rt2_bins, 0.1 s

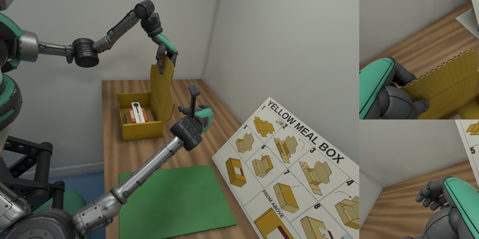R 642 -129 991, 3 95 -31, 99 -7 -11, 60, tips 15 9 124, 21 84 125, 4 84 125, -13 85 122, -28 86 110. L 610 71 1039, -18 -20 -96, -98 13 15, 0, tips 16 -37 123, 21 -49 125, 5 -49 124, -12 -48 121, -28 -49 109. Base. Camera 337 -627 1350, 39 72 -58, 91 -38 13

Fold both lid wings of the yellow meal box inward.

0 128 128 128 128 128 128 96 128 128 128 128 128 128 128 128 128 128 128 128 128 128 128 128 128 128 128 128 128 255 128 128 128 128 128 128 128 128 128 128 128 128 128 128 128 128 128 128
